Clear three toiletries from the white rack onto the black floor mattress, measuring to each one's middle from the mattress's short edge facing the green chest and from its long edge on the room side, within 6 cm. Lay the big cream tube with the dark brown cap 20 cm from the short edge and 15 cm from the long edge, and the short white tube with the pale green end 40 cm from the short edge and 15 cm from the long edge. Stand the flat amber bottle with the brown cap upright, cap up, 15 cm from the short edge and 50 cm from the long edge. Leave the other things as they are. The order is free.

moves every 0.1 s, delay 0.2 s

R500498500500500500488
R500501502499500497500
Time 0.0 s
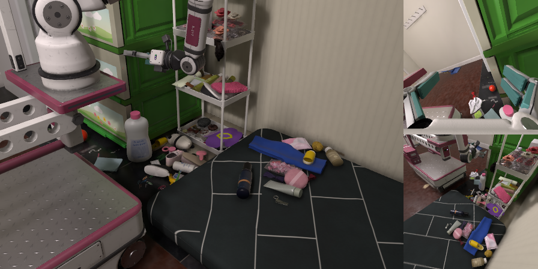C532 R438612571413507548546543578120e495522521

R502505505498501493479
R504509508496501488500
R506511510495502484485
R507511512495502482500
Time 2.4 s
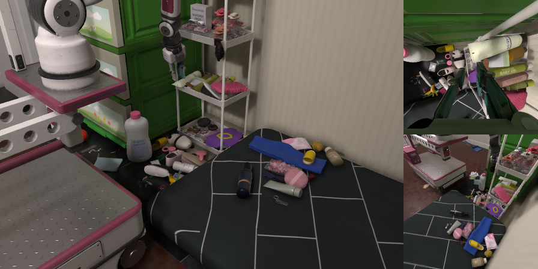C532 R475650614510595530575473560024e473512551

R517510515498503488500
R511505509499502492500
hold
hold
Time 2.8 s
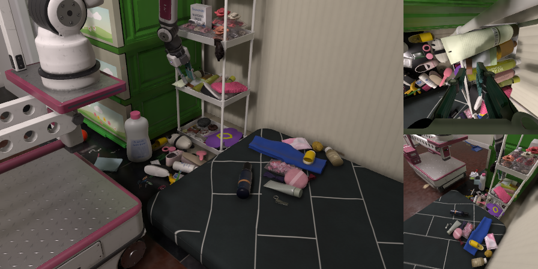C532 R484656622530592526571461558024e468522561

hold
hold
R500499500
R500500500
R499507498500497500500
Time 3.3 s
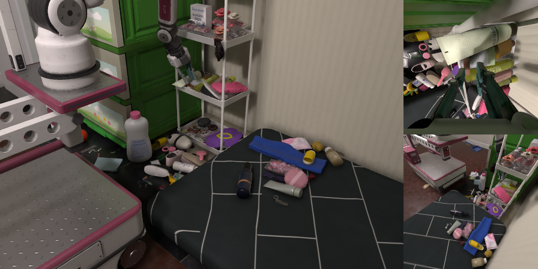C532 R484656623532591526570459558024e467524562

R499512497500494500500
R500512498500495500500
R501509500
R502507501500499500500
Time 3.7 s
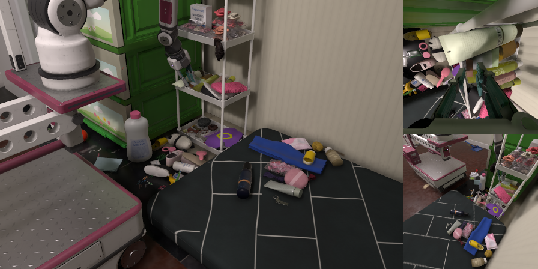C532 R484660622530591527568459561024e469526562

R502504502
R502503502
hold
hold
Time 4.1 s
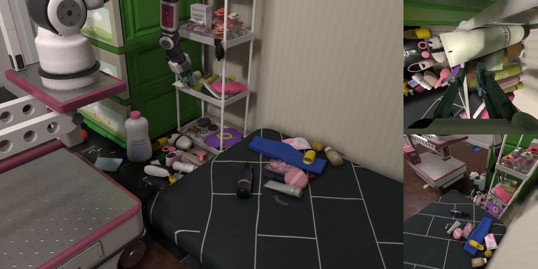C532 R484663622529592528566460563024e469529563

hold
hold
R501501499500500499485
R501500499
hold
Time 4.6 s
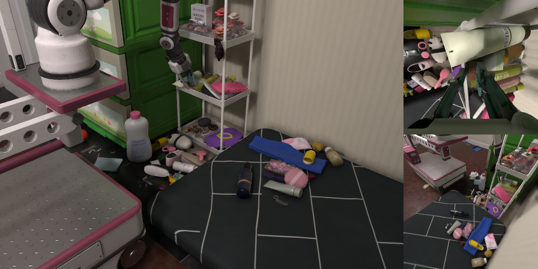C532 R484663623529592528566460563023e469529563

hold
hold
hold
R497490495
R493479490500501501500
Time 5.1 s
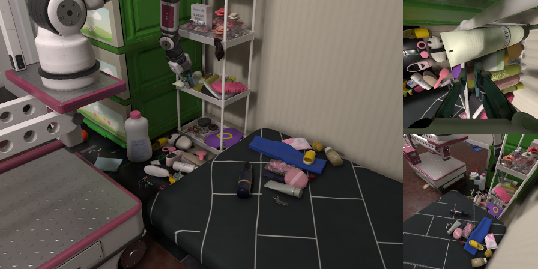C532 R485663623530591528566459563014e469529563

R491475481500503501500
R490479469500505502500
R492486457500508503500e517483474
R495493449500511504500e521489471
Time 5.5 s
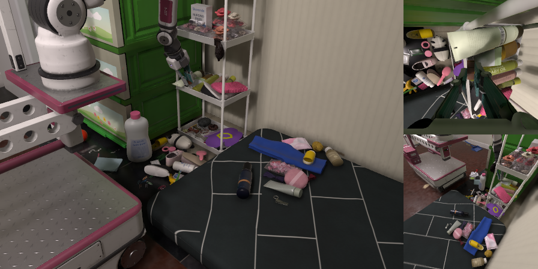C532 R482657618530592527568460562014e470522560

R503503447499514505500e524499471
R510512449499515506500e526508472
R515519450499515506500e527515471
R517522452499516505500
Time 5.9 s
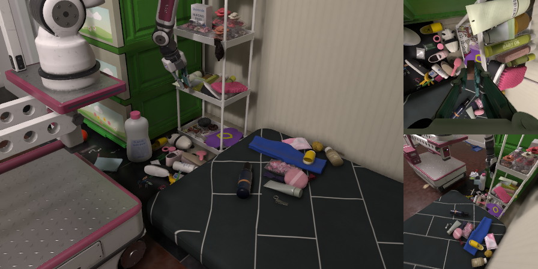C532 R481654598529593523579464550014e478517548

R519525454499517506500
R521526456499517506500
R522528462500517506500
R523531467500518506500
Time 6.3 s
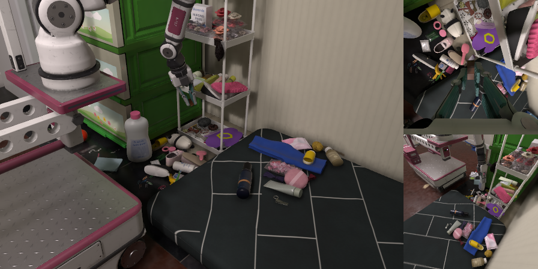C532 R488664577525596514591472530014e490525535

R525533473499518506500
R525534479499518507500
R526535484499518506500e504530501
R526536487499518506500e500532509
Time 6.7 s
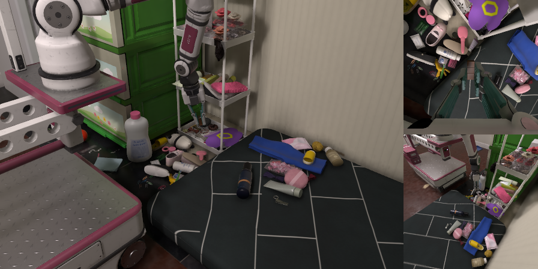C532 R498678562519598508598481504014e497536526

R526536489500517506500e502535500
R528536490500518505500
R528536489499518505500e510553463
R526534490500517506500e507557460
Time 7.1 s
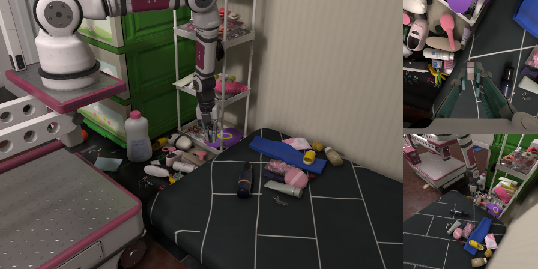C532 R510695556510599503597491478014e498550527

R521531490500514505500e500550474
R514526494500510503500
R509520496500506501500
R504515498500503500500
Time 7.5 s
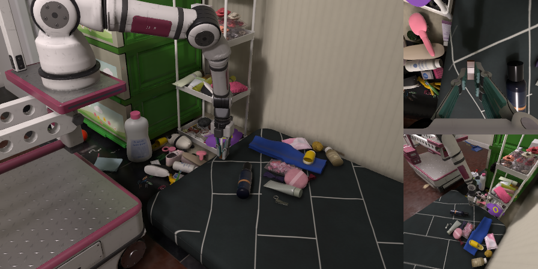C532 R520711553501600500589499455014e500573513

R501513500
R500511500500500500515
R500506500
hold
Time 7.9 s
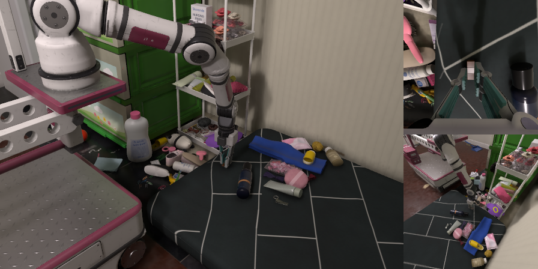C532 R523719552500600500586500449014e498583511

R500503500500500499500
hold
hold
R499490500
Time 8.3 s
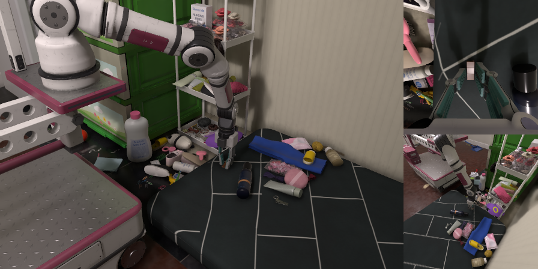C532 R523720552499600500586500449027e497585511

R497476501
R491462505501500499500
R482456509501501499513
R474456512501501500500
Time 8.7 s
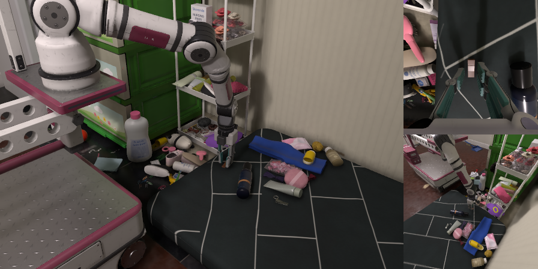C532 R522716552500600500586500449029e499579511

R467460515501501500519e497449529
R464462516501501500500
R463463516501500500508
R463463517502500499500
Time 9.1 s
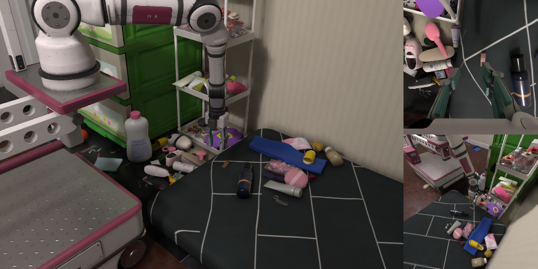C532 R512698557502600502585500448050e500557520

R464466517502501499508
R472473514502501499500e471469541
R480482508e492483508
R482486507502501500500e508492485
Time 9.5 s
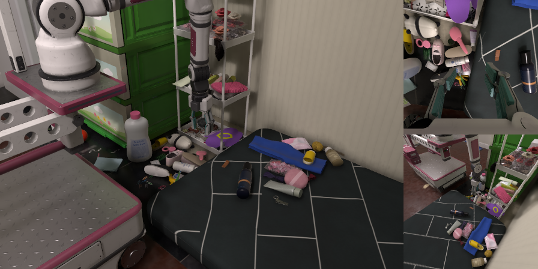C532 R497683564503600505585500447065e489536540

R485487507502501499500e510494481
R483484511503501498506e508494483
R476478516505501496500
R469473522509501494500
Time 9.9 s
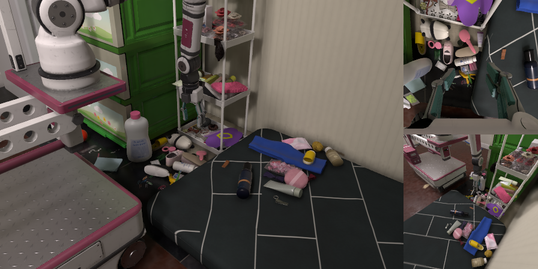C532 R489677567505600507584500446066e490531538

R468473527512501492500
R469476530514501491500
R472480531515502491500
R476485529515502491500
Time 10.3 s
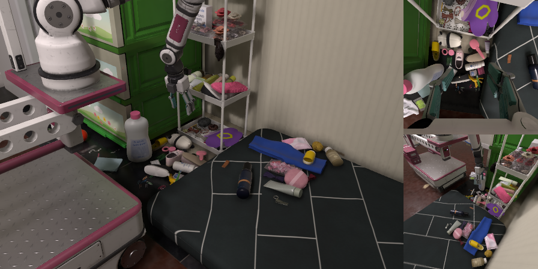C532 R477667576514597518584499445072e494530529

R479488527515501490500
R480489527516501490500
R481489530516501490500
R486491534514501490500
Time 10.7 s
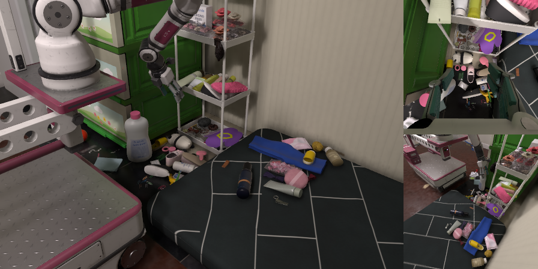C532 R467660589527588538582499443072e496540528

R497496539511501492500
R505500542508501495500
R510502533504500497500
R510502522
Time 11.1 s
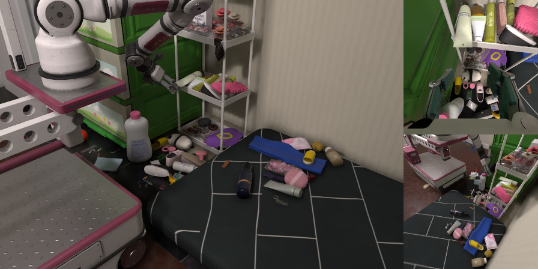C532 R461657604539574555581500442072e494553536

R506501509
hold
hold
R499498499
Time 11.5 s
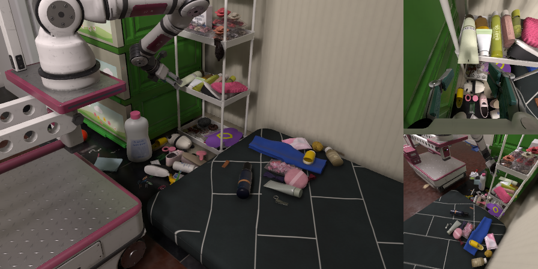C532 R465658615541571557581500442072e491555540

hold
hold
R500497499
hold
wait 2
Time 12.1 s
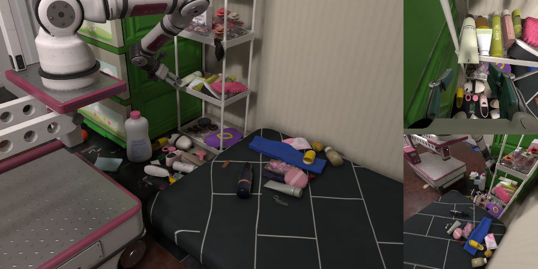C532 R465658614541571557581500442072e491555540

R504503510501500499496
R509509520502500498494
R510512522502500499500
R510511520502500499500
R509510515
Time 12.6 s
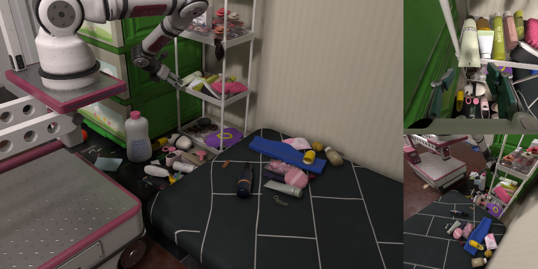C532 R466660619542570558581500442066e490557542

R507508510
R504504504
hold
R500498500
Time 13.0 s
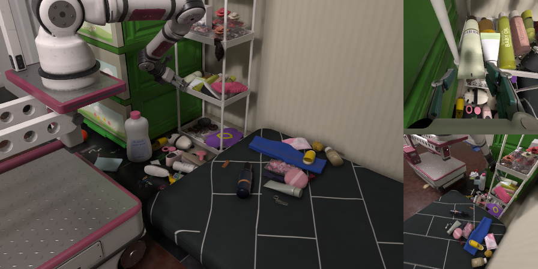C532 R470666626543568559581500442066e489562544

R500498500500500500460
R500498500500500500460
R500498500500500500460
R499498500500500500460
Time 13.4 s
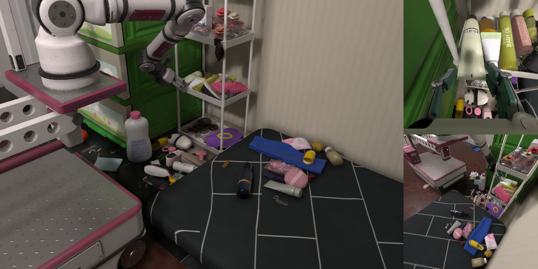C532 R471666626543568559581500442065e488562544

R499498500501500500490
R499498500501499500490
R500498499500499500490
R499498500500499500490
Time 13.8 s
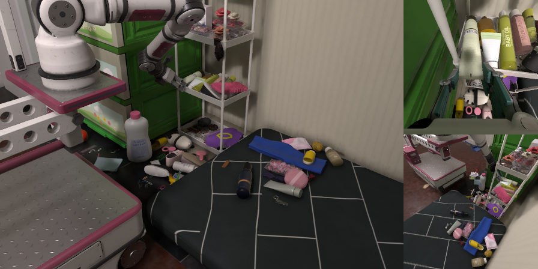C532 R471666626543568559581500441045e488562544

R499498500
hold
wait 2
R496490495501499499500
R492481490502499498500
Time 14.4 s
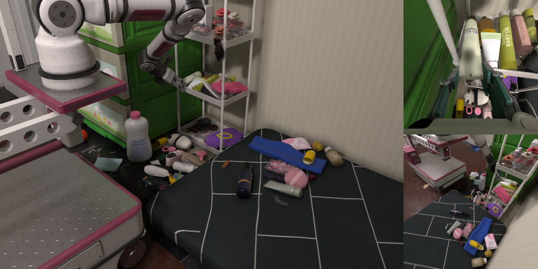C532 R471666626543569559581500441045e488562544

R494469490503500498500
R495461491503500498500
R492460484e505472494
R488465473501501499500
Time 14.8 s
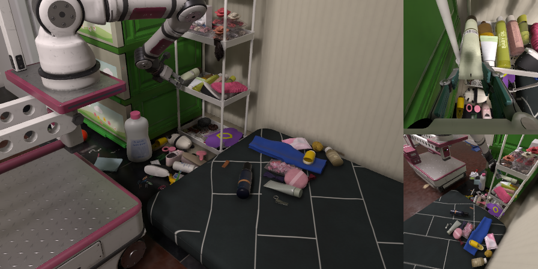C532 R468659623543567561581500442045e490558542

R485477462500502500500
R483487454499502501500
R481491450499503501500
R482493449498504501500
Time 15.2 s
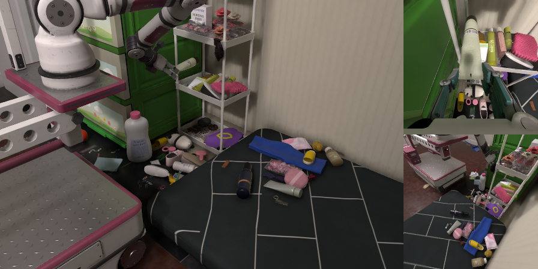C532 R464646612544566561581500441045e493548538

R486499448498506502500
R492505447498509503500
R500515450498513504500
R508523453497516504500e507527482
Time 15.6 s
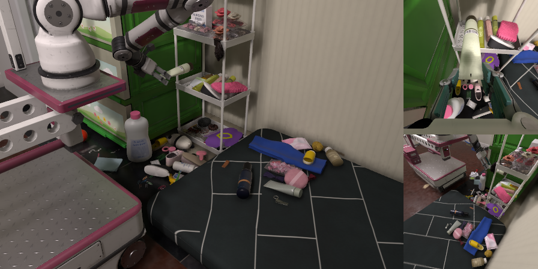C532 R457643590546569556577500436045e496549532

R513528457497517504500e505529480
R514528461497517504500
R515529462497518505500
R516530460497519505500
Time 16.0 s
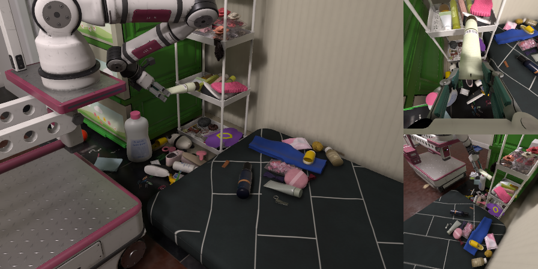C532 R459653569552574542561502421045e499560523

R515529460498518504500
R515529458498517503500
R515528458498517503500
R515527456498517503500
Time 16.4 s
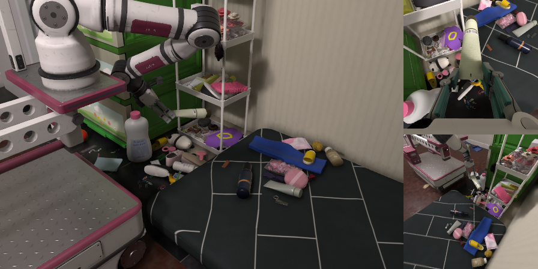C532 R466666552556580524537502407045e501571509

R514527455499516503500
R513525455499515502500e497511466
R513525454499515501500e496510467
R513524455500514500500e494511463
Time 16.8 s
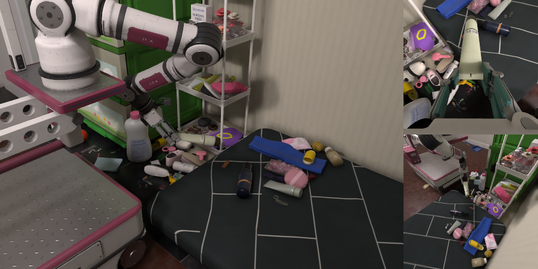C532 R473679534555583508513501401045e501578492

R513524452500513500500e488516448
R512523453500512500500e486514449
R512523455500513500500
R511524457499512500500e484512462
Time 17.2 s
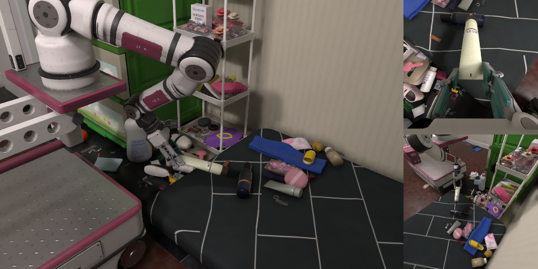C532 R478691513554584495491500400045e498583474

R508524467499509499500e481518465
R504524480500506499500e483520479
R501526491e488521496
R499525497500501498500e491522505
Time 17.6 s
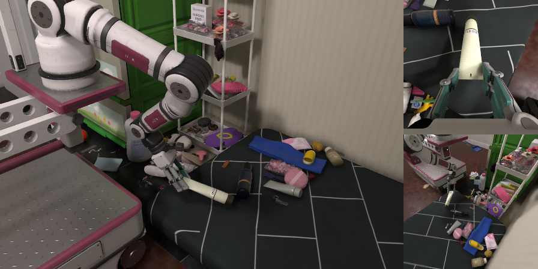C532 R483703496552584486475500403045e491589457

R497524500
R499520500500500501526
R500511500500500501500
hold
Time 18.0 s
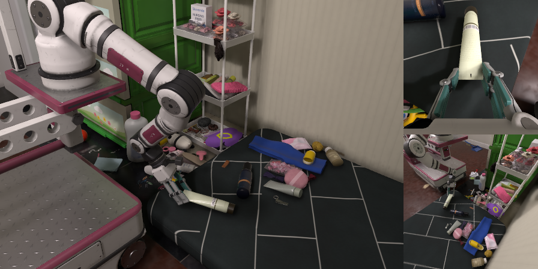C532 R483714494554583485472500404045e486598457

hold
hold
hold
hold
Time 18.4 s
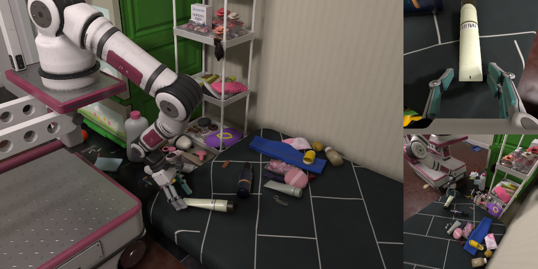C532 R483718494553583485472500404071e486600457

hold
hold
hold
R497486503
R494472507500499500500
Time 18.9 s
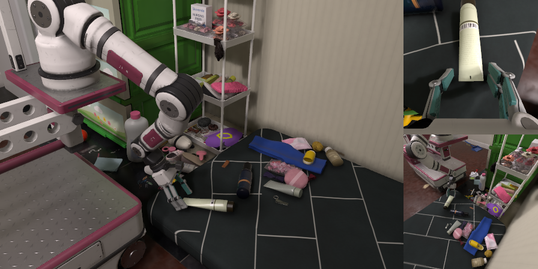C532 R483718494553583485472500404072e486600457

R494463517500496500500
R495460528500492500494
R499463538500489500500
R503468545500487500494e517484530
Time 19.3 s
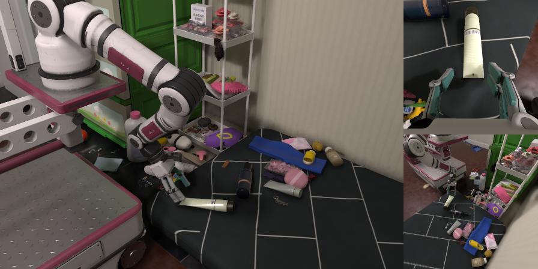C532 R481708497553583486475500403072e488595457

R504471547500487499500
R504471548500486499497
R504472548500486500500
R504472547500486500496
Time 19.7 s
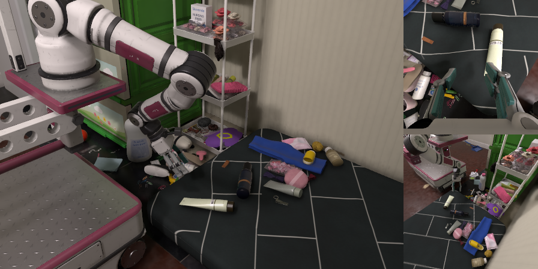C532 R482694515555583496493500400062e495588468

R505472547500486500500
R505472547500486500496
R504471548500486500500
R502473547500486500497
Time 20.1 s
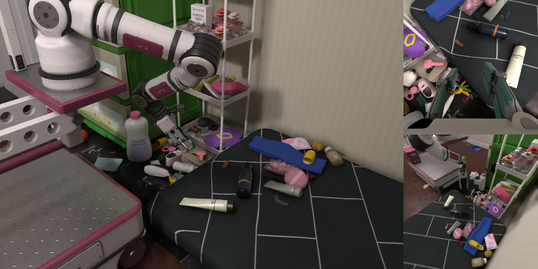C532 R484682536555584507514499401054e501579481

R501474548501486500500
R500474550501486500500
R498476549500487500500
R495478550500487500500
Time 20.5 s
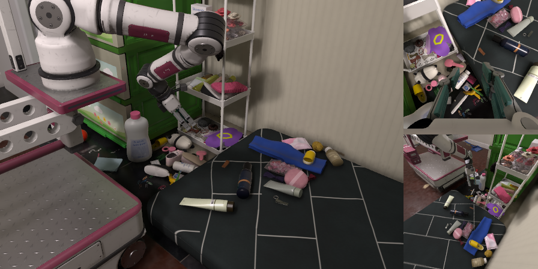C532 R485671557552584518534499406047e503568495

R493479551500486500500
R491481550500486500500
R490482551501487500500
R490484550501488501500
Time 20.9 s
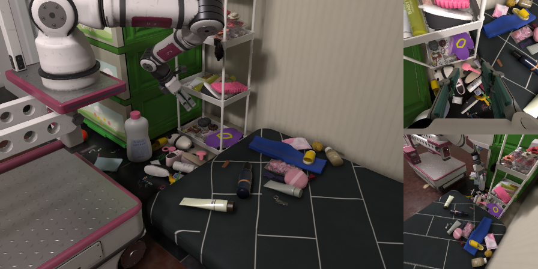C532 R483662579547584528552499415047e503559509

R493485551500488500500
R496488552500489500500
R503493550501493500500
R510497546501495500500
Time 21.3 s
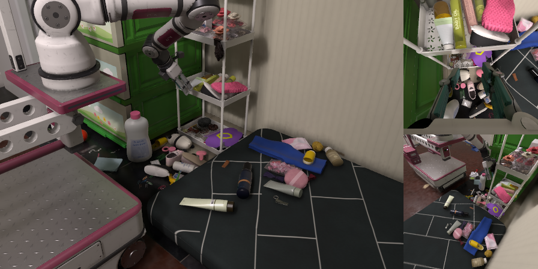C532 R479656601540584536568499426047e499552523

R512501535500497500500
R511501523
R506501511
hold
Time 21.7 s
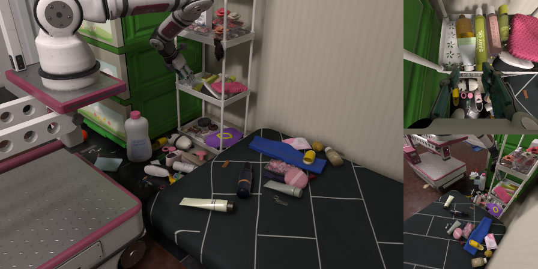C532 R482655621537584540574499432047e494551535

hold
hold
hold
hold
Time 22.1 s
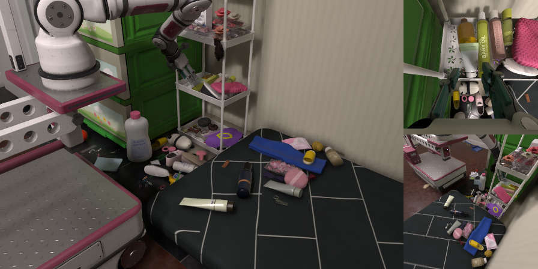C532 R483656624537584540574500432047e493552536

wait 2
R505504507
R509511514
R508514513500499500500
R506513508
R506513505e498516502
